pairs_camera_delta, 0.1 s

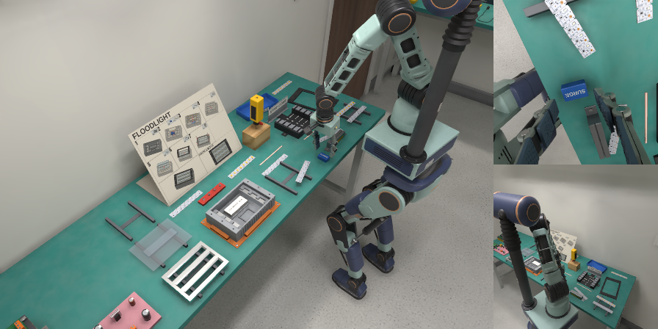R 313 -64 1584, 15 60 79, -75 -45 49, 60. Base. Camera 1112, -1 -72 -69

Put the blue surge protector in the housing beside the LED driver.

position x=-1 y=+12 z=+12 | base forward=+0 left=+0 turn_left=+0.0
